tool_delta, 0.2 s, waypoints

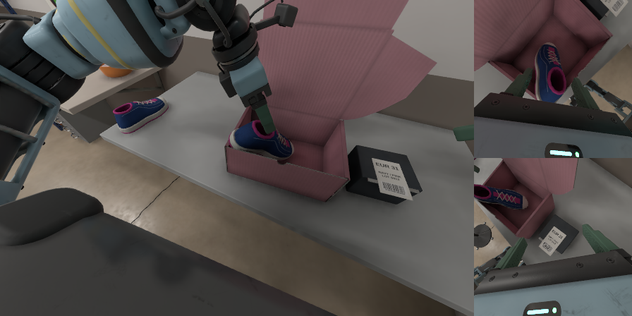R 379 150 199, -31 79 52, 86 0 50, 110. L 57 202 288, 43 90 9, 15 2 -99, 78. Base. Camera 385, 0 77 63, 100 0 0

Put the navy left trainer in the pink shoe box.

R500500500 L501506506512485502500 B500500500
